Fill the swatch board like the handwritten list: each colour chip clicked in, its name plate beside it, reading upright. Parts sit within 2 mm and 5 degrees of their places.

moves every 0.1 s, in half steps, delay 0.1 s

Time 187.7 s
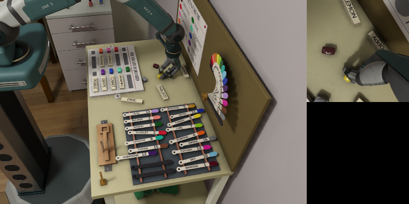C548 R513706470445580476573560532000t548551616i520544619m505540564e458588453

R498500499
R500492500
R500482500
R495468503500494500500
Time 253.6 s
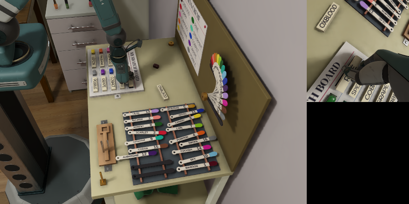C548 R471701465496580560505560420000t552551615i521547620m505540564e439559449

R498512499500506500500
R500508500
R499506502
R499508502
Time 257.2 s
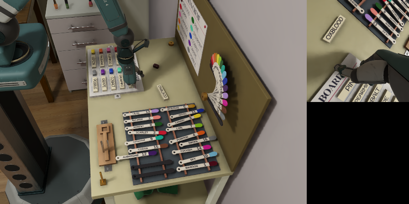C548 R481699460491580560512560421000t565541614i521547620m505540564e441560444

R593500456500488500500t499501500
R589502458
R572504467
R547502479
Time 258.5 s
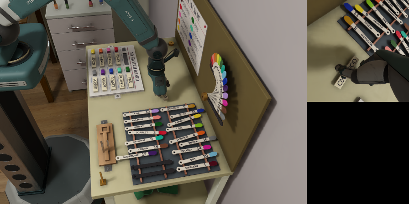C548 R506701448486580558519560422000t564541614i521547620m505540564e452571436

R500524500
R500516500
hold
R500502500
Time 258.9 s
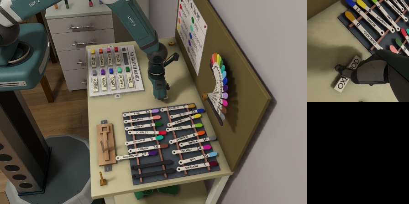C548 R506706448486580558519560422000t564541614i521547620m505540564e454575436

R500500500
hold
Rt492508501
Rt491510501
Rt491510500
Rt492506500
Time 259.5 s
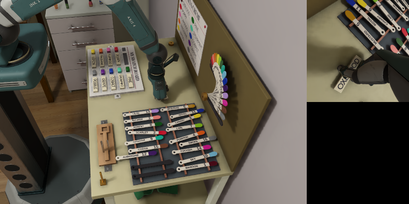C548 R506706448486580558519560422000t556548616i521547620m505540564e454575436

Rt492504501
Rt492503501
Ri500499500
Rt493502501
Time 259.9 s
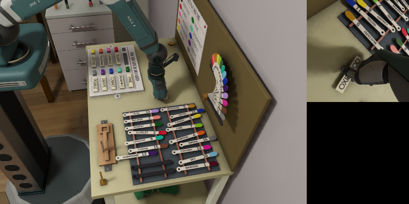C548 R507706448486580558519560422000t552550616i521547620m505540564e454575436

hold
hold
R500492500t493502501
R499480502
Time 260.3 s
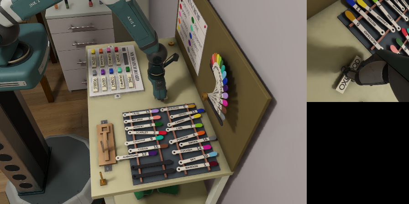C548 R507706448486580558519560422000t552549616i521547620m505540564e454575436

R495466506500502500500
R488460516500506500500
R473464535500510500500
R455474557500512500500
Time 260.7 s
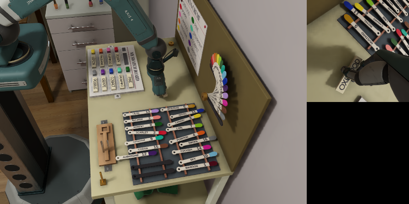C548 R505700449487580559518560422000t551549616i521547620m505540564e451570437

R442486577500514500500
R433496588499516502500
R430500592499516502500
R428500591500514500500
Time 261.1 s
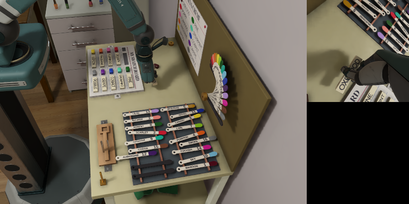C548 R492697467494580560508560421000t551549616i521547620m505540564e442562449

R429500589500510500500
R429500589
R431500591
R432498589
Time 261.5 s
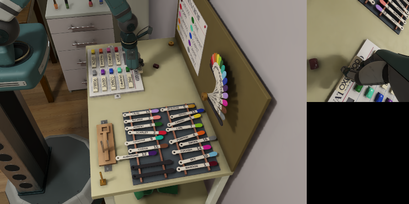C548 R477697486498580560503560420000t551549616i521547620m505540564e435560461

R439498577500500500500
R449502562
R467510542
R481518524
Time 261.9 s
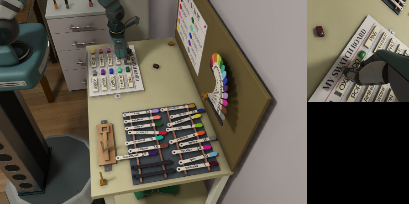C548 R467697500498580560503560420000t551549616i521547620m505540564e430559468

R493522509
R499520502
R501512498
R501504498
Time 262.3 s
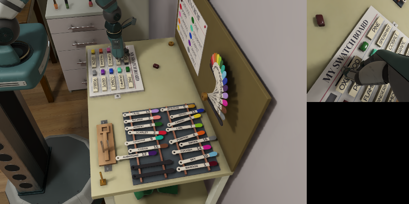C548 R464701504498580560503560420000t551549616i521547620m505540564e431562472

hold
R500500500
hold
R500504500500502500500
R498510499500504500500
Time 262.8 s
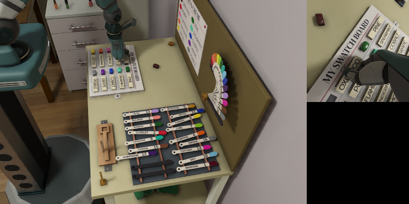C548 R464702504498580560503560420000t551549616i521547620m505540564e431562472

R498510499
R498508499
R500508500
R500508500
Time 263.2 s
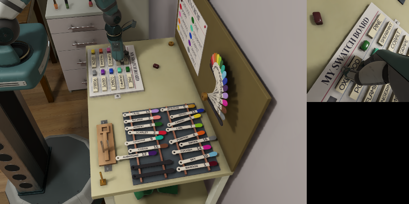C548 R464704503499580560502560420000t551549616i521546620m505540564e432564473

R502504501
hold
R503502502
R503502502
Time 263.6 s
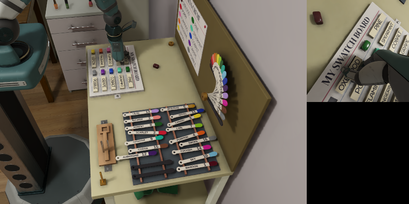C548 R464704504499580560502560420000t552548616i521545619m505540564e432564473

R502502501
R500500500
R498500499
hold
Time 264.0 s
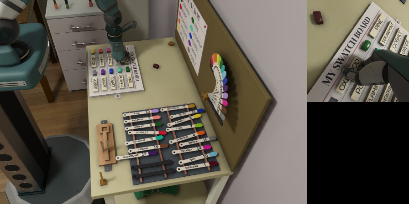C548 R464704504499580560502560420000t551548616i521546620m505540564e432564473

hold
Rt505489502
R500500500
Rt505489502
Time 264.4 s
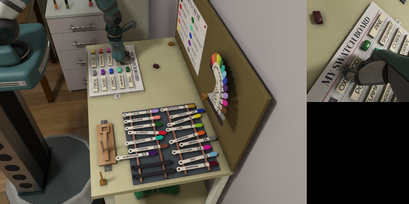C548 R464704504499580560502560420000t554544617i521546620m505540564e432564473

Rt506489500m501500500
Rt507492499
Rt508496498
Rt508500497
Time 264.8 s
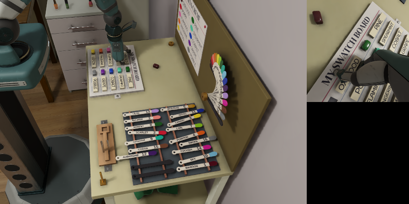C548 R464704504499580560502560420000t563532617i521546620m506540564e432564473

Rt508501496
Rt508501496
Rt507501496
Rt506500497
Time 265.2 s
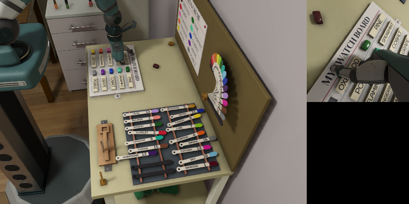C548 R464704504499580560502560420000t572533613i521546620m506540564e432564473

Rt503500498
hold
R498498499
R496496499
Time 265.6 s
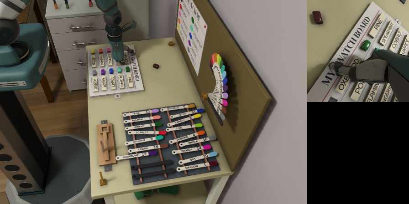C548 R464704504499580560502560420000t576533610i521546620m506540564e432564473

R496488499
R500482500
R510478497500494500500t494505503
R522478492500482500500t490507504
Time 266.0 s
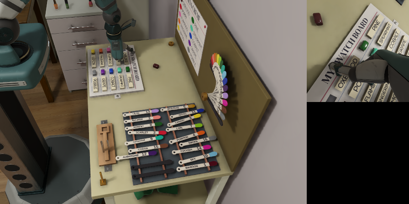C548 R464702503498580560502560420000t576533610i521546620m506540564e431563472

R546486483500464500500t490507503
R567496476500446500500t493505501
R582500473500436500500
R585500473500432500500t498502500
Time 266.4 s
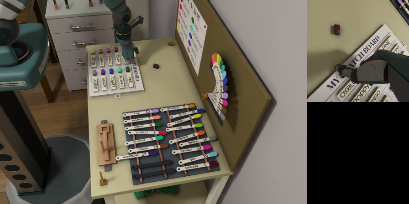C548 R476699499477580556530560426000t564541614i521546620m506540564e437564466

R585500473500432500500
R584500474500436500500
R569502480500450500500
R546504488501464498500
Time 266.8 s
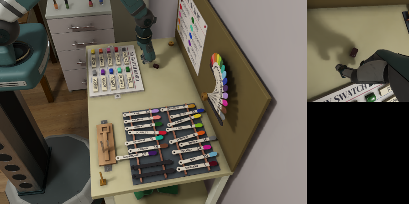C548 R491699493456580542557560444000t563542614i521546620m506540564e444570463

R522502495501482498500
hold
R500500500500500500500
hold
R501500498t500499500
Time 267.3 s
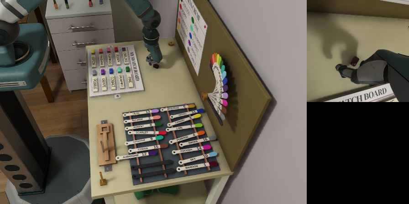C548 R495700492452580536563560451000t563542614i521546620m506540564e447573461

R507502495
R516504490
R525506484
R529506480
